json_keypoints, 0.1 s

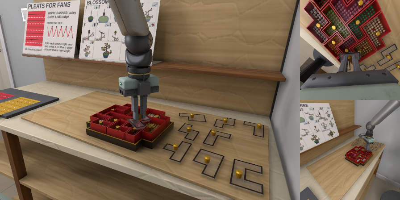R 500 -53 98, 0 0 -100, 79 -61 0, 13. Base. Camera -2 -312 346, 86 38 -33, 41 -91 1
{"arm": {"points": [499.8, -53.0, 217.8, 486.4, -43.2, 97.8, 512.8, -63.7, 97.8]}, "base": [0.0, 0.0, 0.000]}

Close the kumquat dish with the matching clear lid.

{"arm": {"points": [488.6, -6.5, 213.3, 479.0, -3.9, 93.3, 498.2, -10.0, 93.3]}, "base": [0.0, 0.1, 0.000]}
